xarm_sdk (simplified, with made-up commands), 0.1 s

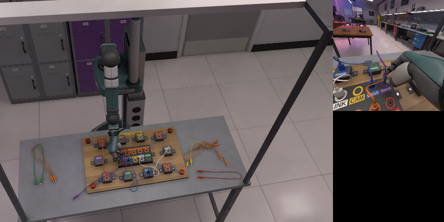R 80 579 79, -39 42 -82, 65 76 8, 1, tips 13 35 125, 16 57 125, 7 45 65. Base. Camera 264 1654 1846, -23 -60 -77, -97 24 10
arm.set_servo_cartesian([80.4, 579.3, 79.2, 174.6, -34.6, 142.6])
arm.set_gripper_position(10)
arm.move_thumb(12.7, 35.0, 124.8)
arm.move_index(16.4, 57.5, 125.1)
arm.move_middle(6.5, 44.7, 64.7)
base.move(0.0, 0.0, 0.0)

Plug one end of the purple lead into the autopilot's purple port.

arm.set_servo_cartesian([79.7, 578.4, 75.1, 174.3, -35.0, 142.8])
arm.set_gripper_position(0)
arm.move_thumb(13.4, 41.5, 123.2)
arm.move_index(17.2, 51.3, 123.2)
arm.move_middle(6.5, 44.8, 64.5)
